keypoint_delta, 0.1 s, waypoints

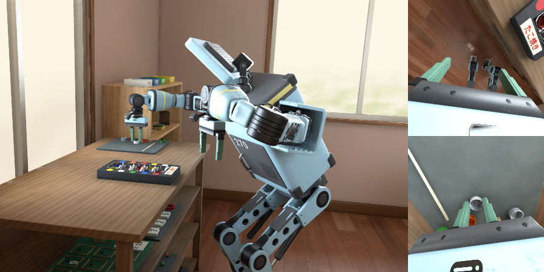R -340 422 2024, 1 100 1, -99 1 16, 29. L 37 321 1359, 0 100 -1, -45 1 89, 110. Base. Camera 453, 1 19 98, 100 -4 0

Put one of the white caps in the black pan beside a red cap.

R501466493496500502505500500 L499500499501500502501501502 B500500500
